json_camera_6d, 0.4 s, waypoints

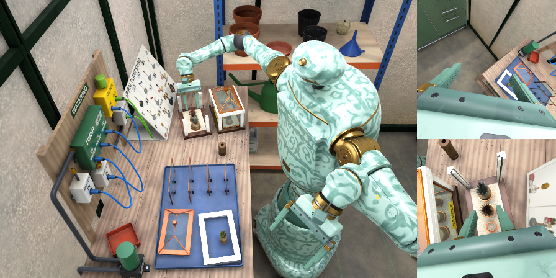R -80 -158 1650, 15 96 24, -98 18 -10, 43. L 205 261 841, -52 78 36, -58 -63 51, 110. Base. Camera 1154, -5 -70 -71
{"right": {"position": [-0.080, -0.158, 1.650], "rotation": [0.142, 0.224, -0.964, -0.979, 0.177, -0.103], "gripper": 0.043}, "left": {"position": [0.205, 0.261, 0.841], "rotation": [-0.623, -0.058, -0.780, -0.584, -0.629, 0.513], "gripper": 0.110}, "base": [0.000, 0.000, 0.000]}

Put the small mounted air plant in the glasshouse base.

{"right": {"position": [-0.090, -0.130, 1.491], "rotation": [0.151, 0.218, -0.964, -0.977, 0.181, -0.112], "gripper": 0.039}, "left": {"position": [0.205, 0.261, 0.840], "rotation": [-0.623, -0.058, -0.780, -0.584, -0.629, 0.513], "gripper": 0.110}, "base": [0.000, 0.000, 0.000]}
